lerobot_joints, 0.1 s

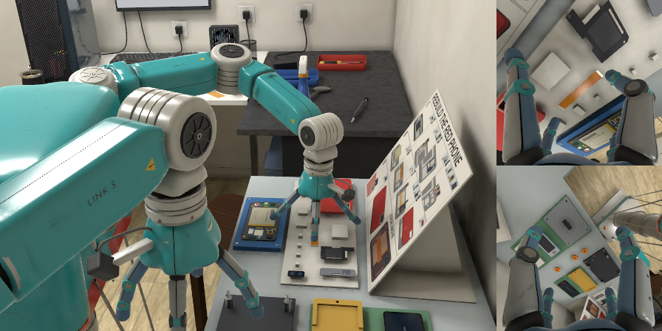R joints 102 95 -70 127 121 -98 -33, 315 -329 285, 0 0 -100, 0 100 0, 126, tips 0 -73 123, 72 0 123, 0 72 123, -72 0 123. L joints 82 51 -86 89 -86 76 -41, 498 225 37, -5 0 -100, -8 -100 0, 98, tips 0 56 123, 92 0 112, 0 -56 123, -90 0 114. Torso joints 413. Base. Camera 410 -782 687, -4 89 -45, 100 2 -5
{"right_j1.pos": 102.3, "right_j2.pos": 95.1, "right_j3.pos": -70.3, "right_j4.pos": 127.3, "right_j5.pos": 121.0, "right_j6.pos": -97.7, "right_j7.pos": -33.1, "right_grip.pos": 100, "right_thumb_x.pos": 0.0, "right_thumb_y.pos": -72.6, "right_thumb_z.pos": 123.2, "right_index_x.pos": 72.4, "right_index_y.pos": 0.0, "right_index_z.pos": 123.3, "right_middle_x.pos": 0.0, "right_middle_y.pos": 72.4, "right_middle_z.pos": 123.3, "right_ring_x.pos": -72.4, "right_ring_y.pos": 0.0, "right_ring_z.pos": 123.3, "left_j1.pos": 82.2, "left_j2.pos": 51.1, "left_j3.pos": -85.9, "left_j4.pos": 88.7, "left_j5.pos": -85.6, "left_j6.pos": 76.5, "left_j7.pos": -41.4, "left_grip.pos": 78, "left_thumb_x.pos": 0.0, "left_thumb_y.pos": 56.0, "left_thumb_z.pos": 123.2, "left_index_x.pos": 92.0, "left_index_y.pos": 0.0, "left_index_z.pos": 112.2, "left_middle_x.pos": 0.0, "left_middle_y.pos": -55.6, "left_middle_z.pos": 123.0, "left_ring_x.pos": -90.0, "left_ring_y.pos": 0.0, "left_ring_z.pos": 113.8, "t1.pos": 412.6, "forward.pos": 0.0, "left.pos": 0.0, "turn_left.pos": 0.0}

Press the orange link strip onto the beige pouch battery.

{"right_j1.pos": 102.3, "right_j2.pos": 95.2, "right_j3.pos": -70.3, "right_j4.pos": 127.3, "right_j5.pos": 121.0, "right_j6.pos": -97.7, "right_j7.pos": -33.1, "right_grip.pos": 100, "right_thumb_x.pos": 0.0, "right_thumb_y.pos": -72.5, "right_thumb_z.pos": 123.2, "right_index_x.pos": 72.3, "right_index_y.pos": 0.0, "right_index_z.pos": 123.3, "right_middle_x.pos": 0.0, "right_middle_y.pos": 72.3, "right_middle_z.pos": 123.3, "right_ring_x.pos": -72.3, "right_ring_y.pos": 0.0, "right_ring_z.pos": 123.3, "left_j1.pos": 81.1, "left_j2.pos": 50.4, "left_j3.pos": -86.3, "left_j4.pos": 88.1, "left_j5.pos": -86.4, "left_j6.pos": 75.5, "left_j7.pos": -41.3, "left_grip.pos": 78, "left_thumb_x.pos": 0.0, "left_thumb_y.pos": 56.3, "left_thumb_z.pos": 123.2, "left_index_x.pos": 95.9, "left_index_y.pos": 0.0, "left_index_z.pos": 108.3, "left_middle_x.pos": 0.0, "left_middle_y.pos": -55.8, "left_middle_z.pos": 122.8, "left_ring_x.pos": -93.5, "left_ring_y.pos": 0.0, "left_ring_z.pos": 110.6, "t1.pos": 412.6, "forward.pos": 0.0, "left.pos": 0.0, "turn_left.pos": 0.0}
